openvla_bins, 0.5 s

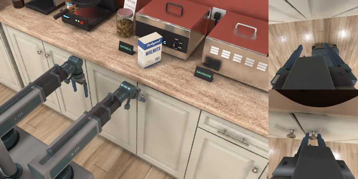R 39 57 1630, 31 26 92, 84 38 -39, 30. L -330 19 1731, 0 72 70, 84 38 -39, 80. Camera 1915, 0 -72 -69

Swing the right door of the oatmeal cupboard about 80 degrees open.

116 146 109 128 109 110 0 128 128 128 128 128 128 255
